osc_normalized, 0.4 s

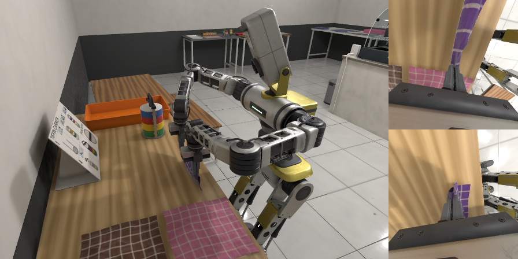R 377 -217 110, 0 0 -100, -100 4 0, 2. L 386 7 110, 0 0 -100, -100 4 0, 2. Base. Camera 673 785 760, -30 -83 -48, -94 34 0

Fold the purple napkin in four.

[0.081, -0.001, -0.034, 0.000, 0.000, 0.000, 0.96, 0.086, -0.003, -0.032, 0.000, 0.000, 0.000, 0.98, 0.000, 0.000, 0.000]
